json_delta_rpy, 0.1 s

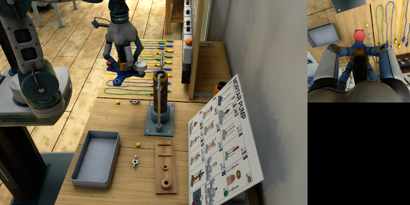R 438 5 281, 1 -1 -100, 91 42 0, 45, tips 0 -30 156, 33 0 157, 0 33 158, -31 0 157. Base. Camera 542 -793 794, 0 74 -67, 100 -1 -1

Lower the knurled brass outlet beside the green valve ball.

{"arm": {"position": {"x": -8.7, "y": -2.1, "z": -19.8}, "rotation": {"roll": 0.1, "pitch": -0.1, "yaw": -2.1}, "grip": 0.19}}
